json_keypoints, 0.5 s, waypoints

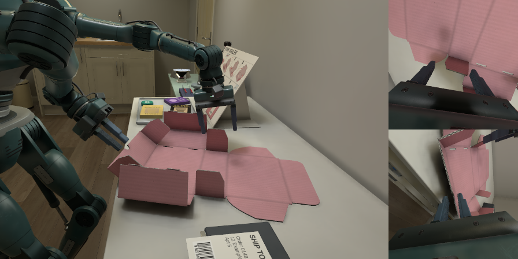R 374 -23 858, 77 1 -64, 64 0 77, 22. L 635 98 880, 20 1 -98, -98 -2 -20, 84. Base. Camera 667 -641 1179, -13 91 -39, 99 16 3
{"right": {"points": [281.4, -23.9, 934.9, 360.5, -23.1, 842.3, 387.2, -23.0, 874.6]}, "left": {"points": [610.8, 97.1, 997.1, 584.2, 96.8, 869.1, 686.0, 98.8, 890.1]}, "base": [0.0, 0.0, 0.000]}

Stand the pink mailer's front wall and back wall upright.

{"right": {"points": [321.7, -21.1, 912.3, 404.2, -20.9, 824.6, 417.8, -21.0, 839.8]}, "left": {"points": [610.3, 96.4, 997.3, 584.3, 96.1, 869.1, 685.9, 99.4, 890.6]}, "base": [-0.1, -0.2, 0.000]}
